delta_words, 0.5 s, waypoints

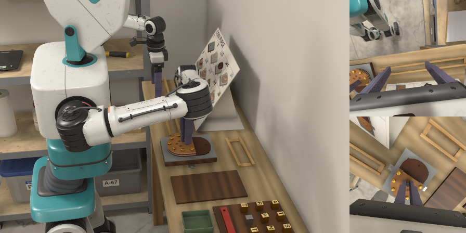R 45 899 1291, 0 100 0, 56 0 -83, 12. L -70 830 1547, 0 100 0, -15 0 99, 120. Base. Camera 957, 0 53 85, 100 0 0

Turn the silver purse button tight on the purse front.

R right 0 cw 61 close 12 L right 0 tipaway 0 B500500500
